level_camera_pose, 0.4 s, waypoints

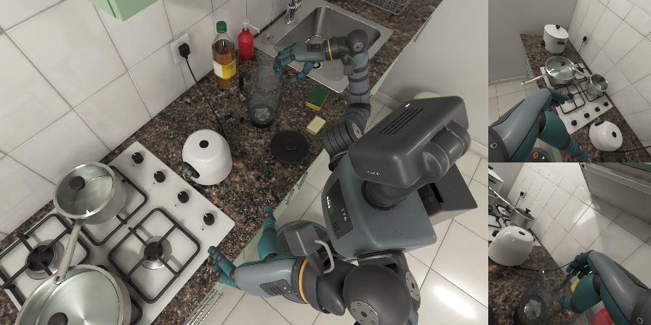R 134 623 648, -46 89 2, -88 -46 6, 47, tips 15 16 124, 21 77 125, 4 78 125, -12 78 122, -27 81 109. L -5 444 102, -25 60 76, 77 -35 53, 96, tips 15 12 123, 21 -106 124, 4 -106 125, -13 -107 122, -28 -104 102. Camera 868, 0 88 47, 100 0 0
R533656412454589502412454506047t500500500i500500500m500500500r500500500l500500500 L499611276475560576577465553096t500500500i500500500m500500500r500500500l500500500

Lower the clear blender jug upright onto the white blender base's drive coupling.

R533657412454589503411454506047 L499611275475560576577465553096
